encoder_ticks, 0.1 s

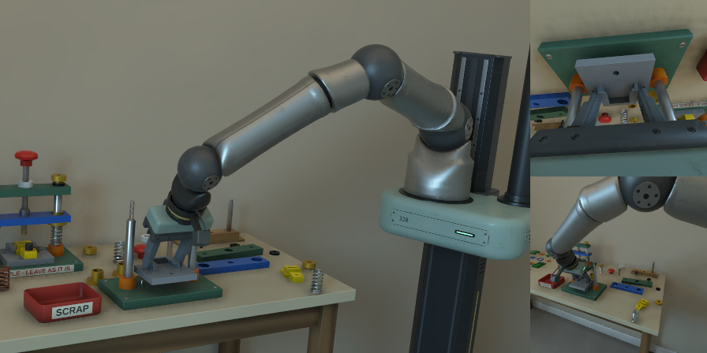R joints -4 68 -35 68 3 53 97, 634 -264 868, -18 -47 -87, 94 -35 0, 54. Torso joints 579. Base. Camera 1639 654 1304, -80 -56 -19, -59 80 9
2002,2822,1654,2822,2080,2653,3149,54,579,0,0,2048

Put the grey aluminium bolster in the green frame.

2008,2823,1653,2829,2079,2640,3146,43,579,0,0,2048
